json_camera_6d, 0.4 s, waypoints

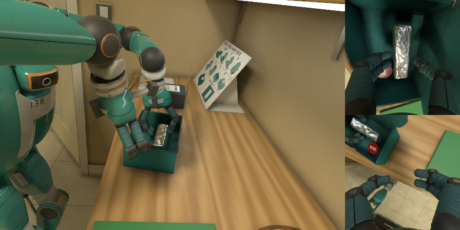R -92 59 509, 9 73 68, 47 57 -67, 45, tips 0 -32 130, 12 30 131, -12 30 130. L -39 50 770, 8 89 45, 99 -3 -13, 46, tips 0 32 145, 12 -31 147, -12 -31 146. Base. Camera 466, 11 -88 -46
{"right": {"position": [-0.092, 0.059, 0.509], "rotation": [0.879, -0.383, 0.286, 0.468, 0.571, -0.674], "gripper": 0.045, "thumb": [0.000, -0.032, 0.130], "index": [0.012, 0.030, 0.131], "middle": [-0.012, 0.030, 0.130]}, "left": {"position": [-0.039, 0.050, 0.770], "rotation": [0.105, -0.454, 0.885, 0.991, -0.025, -0.131], "gripper": 0.046, "thumb": [0.000, 0.032, 0.145], "index": [0.012, -0.031, 0.147], "middle": [-0.012, -0.031, 0.146]}, "base": [0.000, 0.000, 0.000]}

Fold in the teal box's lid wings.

{"right": {"position": [-0.040, 0.000, 0.540], "rotation": [0.729, -0.563, 0.390, 0.671, 0.476, -0.568], "gripper": 0.045, "thumb": [0.000, -0.032, 0.130], "index": [0.012, 0.031, 0.131], "middle": [-0.012, 0.030, 0.131]}, "left": {"position": [-0.039, -0.002, 0.747], "rotation": [0.176, -0.446, 0.878, 0.981, 0.006, -0.194], "gripper": 0.044, "thumb": [0.000, 0.032, 0.145], "index": [0.012, -0.031, 0.147], "middle": [-0.012, -0.030, 0.147]}, "base": [0.000, 0.000, 0.000]}
